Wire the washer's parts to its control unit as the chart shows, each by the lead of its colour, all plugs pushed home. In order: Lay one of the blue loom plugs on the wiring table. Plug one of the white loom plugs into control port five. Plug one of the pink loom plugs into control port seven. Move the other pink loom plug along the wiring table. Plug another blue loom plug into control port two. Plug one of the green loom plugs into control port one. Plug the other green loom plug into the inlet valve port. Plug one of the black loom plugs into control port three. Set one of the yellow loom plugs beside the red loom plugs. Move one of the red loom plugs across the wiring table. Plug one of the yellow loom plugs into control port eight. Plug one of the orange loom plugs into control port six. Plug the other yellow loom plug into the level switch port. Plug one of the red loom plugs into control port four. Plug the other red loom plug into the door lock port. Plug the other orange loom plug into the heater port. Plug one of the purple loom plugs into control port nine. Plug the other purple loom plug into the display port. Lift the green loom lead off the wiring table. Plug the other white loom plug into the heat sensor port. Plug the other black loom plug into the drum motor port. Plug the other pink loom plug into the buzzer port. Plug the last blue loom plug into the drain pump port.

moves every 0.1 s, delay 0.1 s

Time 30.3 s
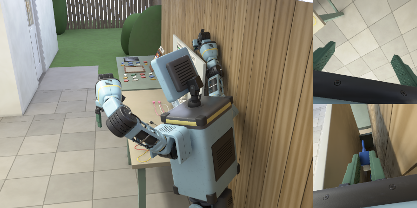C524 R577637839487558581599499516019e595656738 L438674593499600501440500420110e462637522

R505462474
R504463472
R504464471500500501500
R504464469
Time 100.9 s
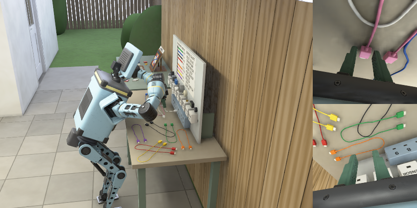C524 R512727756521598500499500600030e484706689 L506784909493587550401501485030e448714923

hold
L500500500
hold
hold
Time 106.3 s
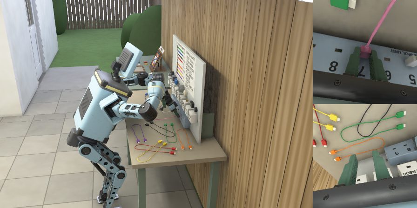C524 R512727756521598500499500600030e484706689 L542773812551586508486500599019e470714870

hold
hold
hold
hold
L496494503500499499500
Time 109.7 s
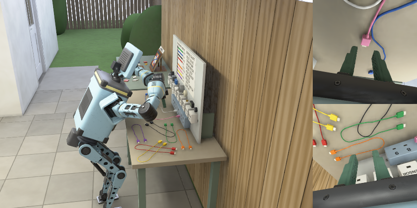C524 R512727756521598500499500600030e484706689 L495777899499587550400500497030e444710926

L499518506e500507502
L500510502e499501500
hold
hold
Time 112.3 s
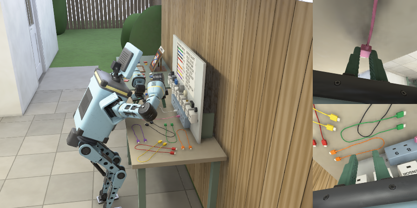C524 R512727756521598500499500600030e484706689 L450781883475586544413501450019e441708928

L499509499
hold
hold
L500500500500500500511
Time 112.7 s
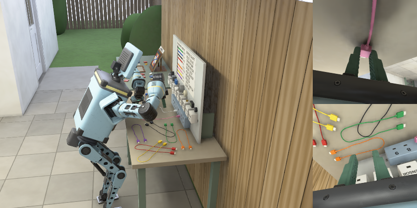C524 R512727756521598500499500600030e484706689 L450783883475587543414501450019e442709928

hold
hold
hold
L500499499
L502493497
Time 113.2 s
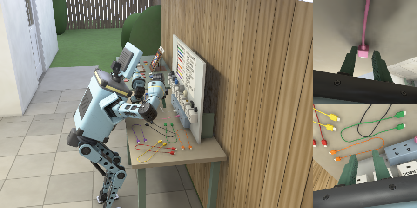C524 R512727756521598500499500600030e484706689 L450783883475587543414501450030e442709928

L504486494
L505479492e503485492
L504475493e500482494
L503474496e497482495
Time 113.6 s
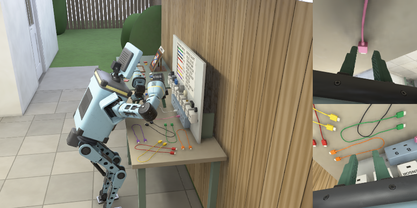C524 R512727756521598500499500600030e484705689 L452776880475587543414501450030e442703926

L501478499e495482496
L500487500e496486497
hold
L500500500
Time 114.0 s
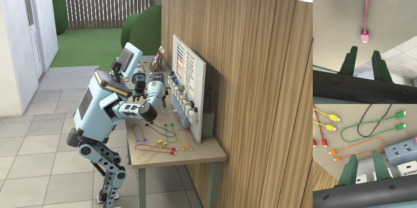C524 R512727756521598500499500600030e484706689 L452769879476587543414501450030e441698925

hold
L500500502
L503497510500503500500
L506494520500506500500
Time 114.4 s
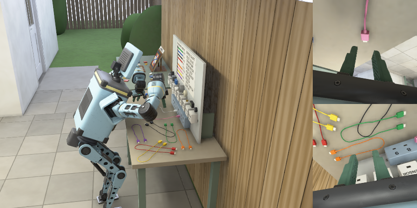C524 R512727756521598500499500600030e484706689 L453768881476587544413500451030e439698926

L509495532500509500500
L511497542500512500500
L513498548500514500500
L514499550500514500500e464508522
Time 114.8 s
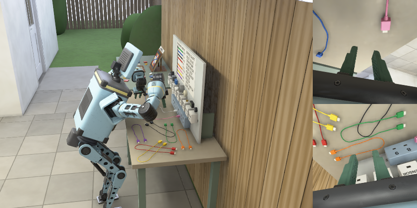C524 R512727756521598500499500600030e484706689 L458766898484587547406500466030e427701936

L515500551501515500500e464506519
L515500551501515500500
L515500552500515500500
L515500551500514500500
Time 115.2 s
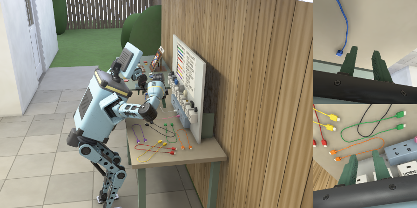C524 R512727756521598500499500600030e484706689 L464766920494587549401500488030e411705944

L515501551500514500500
L515501550501515499500
L514501546501514499500e477506505
L512503540500512500500
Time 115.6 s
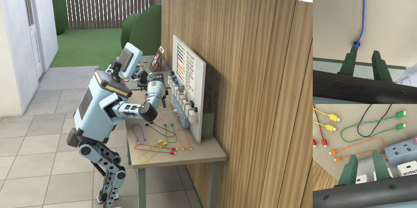C524 R512727756521598500499500600030e484706689 L470767941504587550400500508030e399709948

L510504530500509500500
L506506519500506499500
L503504509500503499500
L501501503
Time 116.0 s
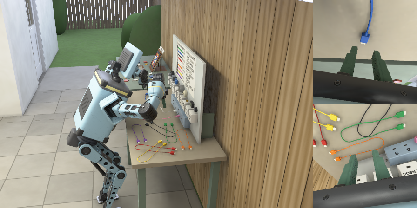C524 R512727756521598500499500600030e484706689 L473769951509587549402500518030e396711948

hold
hold
hold
L501509505
L502519511
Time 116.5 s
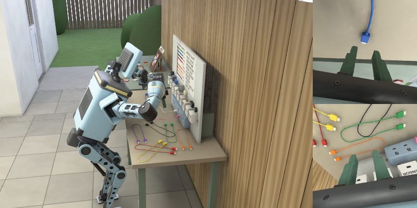C524 R512727756521598500499500600030e484706689 L474770951509587549402500518030e396712948

L503527515
L503529515
L502526510
L501519505
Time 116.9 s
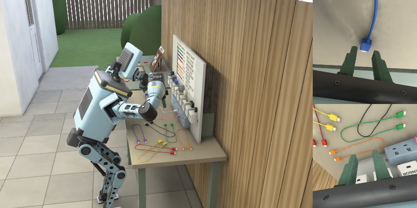C524 R512727756521598500499500600030e484706689 L475782957509587549402500518030e397716949

L500509502
hold
hold
hold
L500500500500500500470
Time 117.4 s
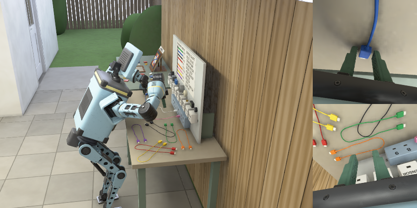C524 R512727756521598500499500600030e484706689 L475784958509587549402500518030e397716949

hold
hold
hold
hold
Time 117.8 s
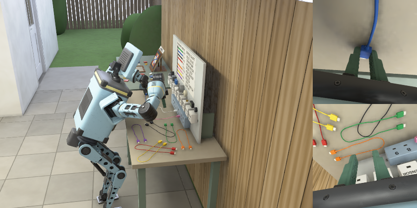C524 R512727756521598500499500600030e484706689 L475784958509587549402500518019e397716949

hold
L500489499500501500500
L500478497500503500500
L504468490500507500500
L510465482500512500500
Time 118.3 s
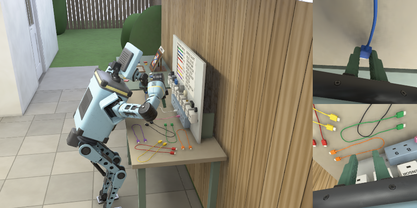C524 R512727756521598500499500600030e484706689 L476775956512587549403500523019e395715949

L519472470500517500500
L525483460500520501500
L528492455500520501500e523487495
L529497453500520500500e527487493
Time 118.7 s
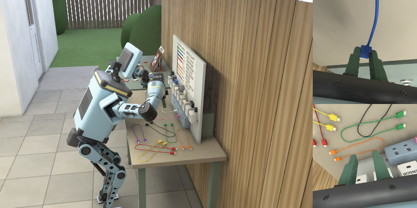C524 R512727756521598500499500600030e484706689 L485767940524587544413500549019e402710947

L529499452500519500500e529489492
L529500452499519500500e531491490
L529500452499519500500
L528501453499519500500
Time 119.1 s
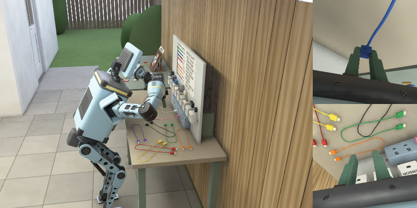C524 R512727756521598500499500600030e484706689 L497767919535587535430499572019e415706943

L528500453499519500500
L528500453500518500500
L529500452500519500500e533495481
L529501451499519500500e531494480
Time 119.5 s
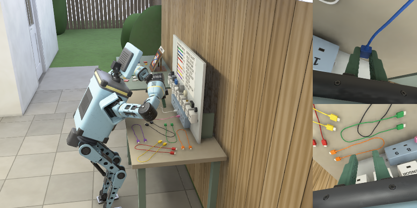C524 R512727756521598500499500600030e484706689 L509767898543587524453499588019e429704936

L528501452499519499500
L527502454500519499500
L525508462500516500500
L523514472499513500500
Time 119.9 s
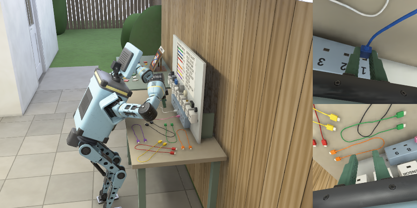C524 R512727756521598500499500600030e484706689 L521768878548587511479499598019e442705926

L519515486500508500500
L515512498
L509506501
hold
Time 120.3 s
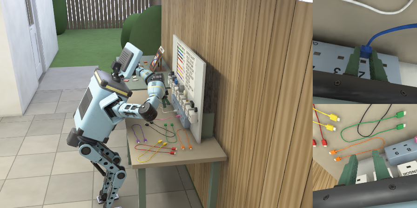C524 R512727756521598500499500600030e484706689 L527773874548587508486499599019e447708923

hold
L499500501
hold
hold
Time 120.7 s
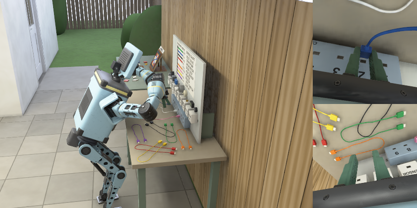C524 R512727756521598500499500600030e484706689 L527773874549587508486499599019e447708923

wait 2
L506500502
L511499504
L512499503
L511500502e504498495
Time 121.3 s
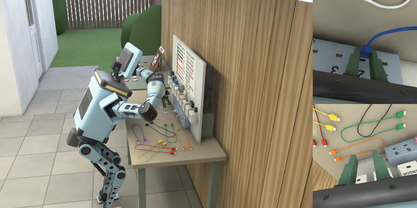C524 R512727756521598500499500600030e484706689 L530773876548587508486499599019e448709922

L512500502
L513500503500500499500
L515500503
L515500503
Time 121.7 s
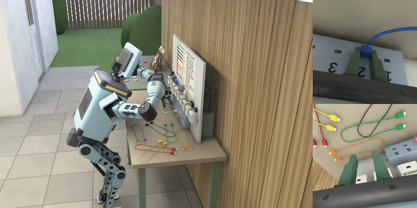C524 R512727756521598500499500600030e484706689 L534773876548587507486499599019e450709920

L508500502
L503500501
L502500500
hold
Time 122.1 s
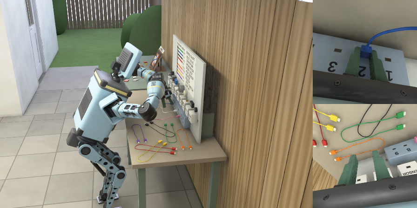C524 R512727756521598500499500600030e484706689 L534773876548587508485499599019e449709920

hold
L503500500
hold
L501500500500500500500
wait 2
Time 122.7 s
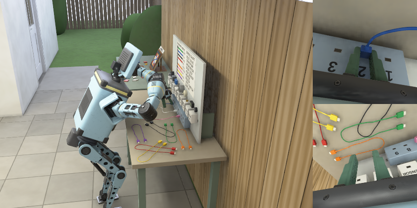C524 R512727756521598500499500600030e484706689 L534773876548587508485499599019e449709920

hold
hold
L500500500
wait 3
L500500500500500500511
hold
hold
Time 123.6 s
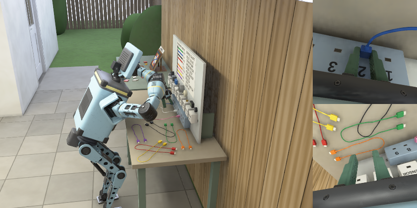C524 R512727756521598500499500600030e484706689 L534773876548587508485499599030e449709920

hold
L499497500
L496490499500501499500
L491481498
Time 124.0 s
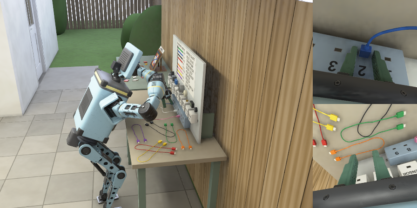C524 R513727756521598500499500600030e484706689 L533771876549587507486500599030e448708921

L485473498500500500500
L481466497
L478462496
L475460496
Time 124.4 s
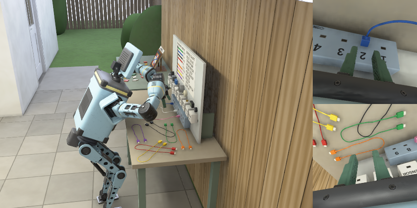C524 R512727756521598500499500600030e484706689 L525757875549587507486499599030e443701924

L475460496e482477505
L476462496e484479503
L479465496e485482503
L483472497e488486502
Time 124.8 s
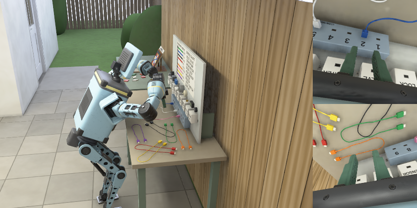C524 R512727756521598500499500600030e484706689 L515741873549587507486499599030e435692926

L488480498e491490501
L492488499
L497495499
L500498500
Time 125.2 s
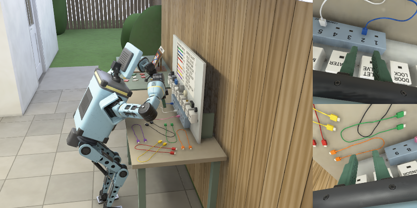C524 R512727756521598500499500600030e484706689 L511735873549587507486499599030e433689927

hold
L500500500
B500499499
B498495496
B495488491
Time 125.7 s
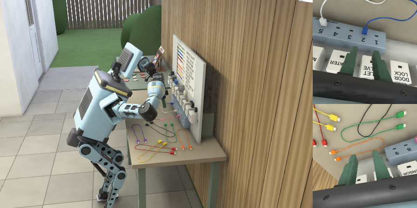C524 R512727755521598500499500600030e484706687 L511735872549587507487499599030e433689925

B493481486
B491475481
B489471478
B487468475
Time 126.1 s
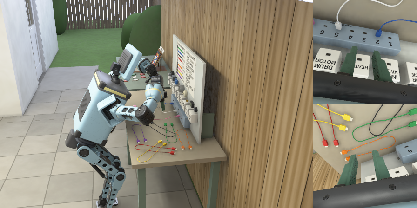C524 R509727738520598499505500600030e477706672 L514735854549587504492499600030e439689912

B487467474
B487468475
B488469476
B489472478
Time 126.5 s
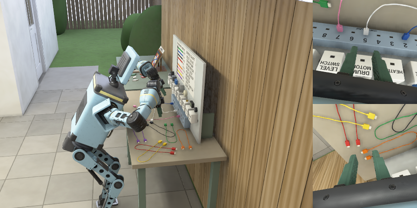C524 R503727714520598498512500599030e466706651 L517735829550587501500499600030e447689893

B491477482
B493483487
B496490492
hold
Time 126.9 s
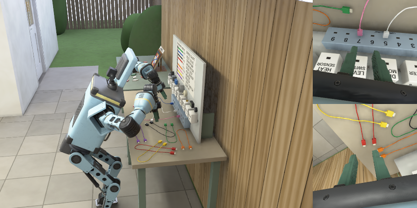C524 R498727700520598497517500599030e458706639 L517734815550587499504499600030e450689882

hold
hold
hold
hold
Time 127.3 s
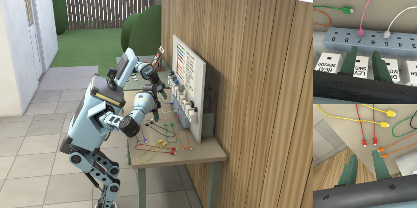C524 R498727701520598497517500599030e459706639 L517735816550587499504499600030e450689882

L500504496500494500500
L501509494499488500500
L501513490499482500500
L501516487499477500500
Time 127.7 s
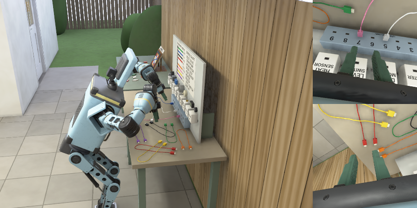C524 R498727701520598497517500599030e459706639 L518738813549587506488501599030e454688878

L501519485499473500500
L501520484499471500500e521496463
L500521484499471500500
L500520483499471499500
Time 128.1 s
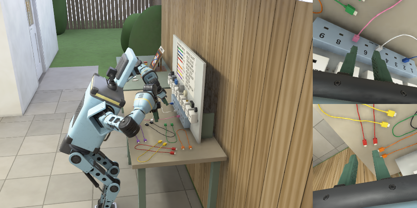C524 R498727701520598497517500599030e459705639 L518747806542587524448502585030e462687862

L499520483499471499500
L499520483499471500500
L499520483499471500500
L499520483499471499500
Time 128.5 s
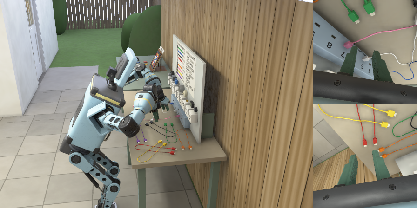C524 R498727701520598497517500599030e459705639 L517756798528588538416503555030e470691846

L499520482498471499500e511514466
L499520482498472500500e509515468
L499518483499475500500
L499516485499477499500
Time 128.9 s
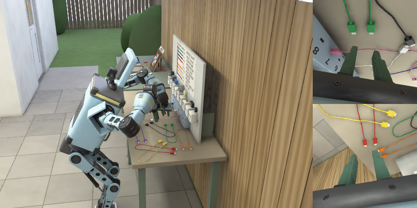C524 R498727701520598497517500599030e459706639 L517764791510589545401504516030e474698832

L499512489499483499500
L499508493500489499500
L499504496500495500500
hold
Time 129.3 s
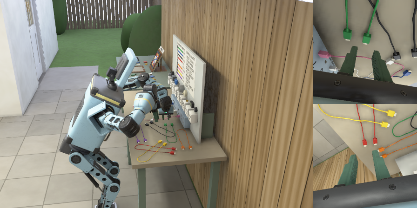C524 R498727701520598497517500599030e459706639 L516768787502589546400504497030e475702826

hold
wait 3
L501500501
hold
hold
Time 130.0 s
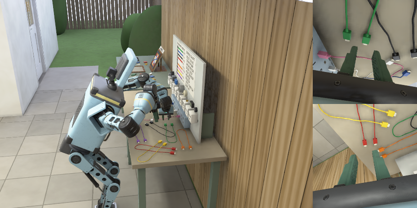C524 R498727701520598497517500599030e459706639 L517768787503589545400504497030e475702826

hold
L499509505501499501500
L499519511502498502500
L499527515503497503500
L499529516504497503500
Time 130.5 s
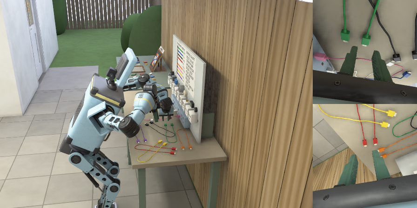C524 R498727701520598497517500599030e459706639 L516773791500588547400502495030e476707828

L499526512
L500519506
L500510502
hold
